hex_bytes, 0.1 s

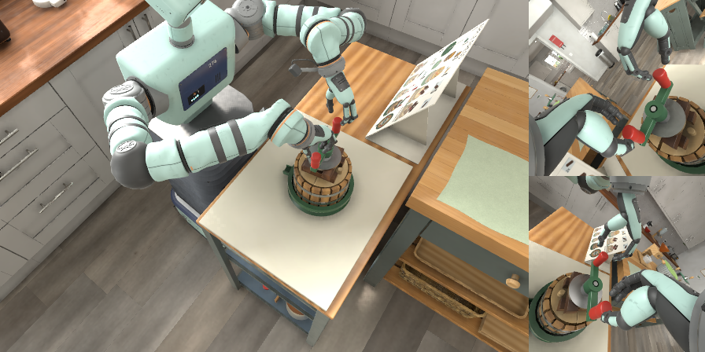R 84 721 494, 0 100 0, 91 0 41, 26, tips 13 21 105, 21 60 106, 6 59 105. L 147 719 603, 0 100 0, -63 0 77, 35, tips 12 -15 104, 20 -63 106, 6 -63 105. Base. Camera 1016, -5 86 51, 100 6 0

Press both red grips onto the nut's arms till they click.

8008008008008008009318008008008008008008008008007FF7FB802800800800901800800800800800800800800800800800800
